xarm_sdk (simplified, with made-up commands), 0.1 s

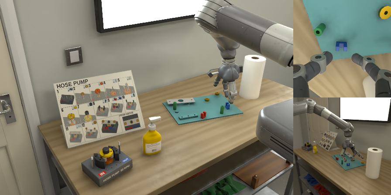R 622 -175 903, -5 -13 -99, 93 -37 0, 38, tips 0 -32 176, 30 125 157, 0 30 178, -30 124 157. Base. Camera -308 716 1535, 80 -38 -46, -44 -90 -1
arm.set_servo_cartesian([621.9, -174.6, 903.5, 179.7, 7.8, 68.3])
arm.set_gripper_position(214)
arm.move_thumb(0.0, -31.6, 175.7)
arm.move_index(30.3, 124.8, 156.7)
arm.move_middle(0.0, 29.9, 177.8)
arm.move_ring(-30.3, 124.3, 157.2)
base.move(0.0, 0.0, 0.0)

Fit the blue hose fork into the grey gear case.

arm.set_servo_cartesian([620.6, -173.7, 895.8, 179.8, 8.0, 68.0])
arm.set_gripper_position(216)
arm.move_thumb(0.0, -31.0, 175.7)
arm.move_index(30.3, 124.8, 156.9)
arm.move_middle(0.0, 30.0, 177.8)
arm.move_ring(-30.3, 124.3, 157.3)
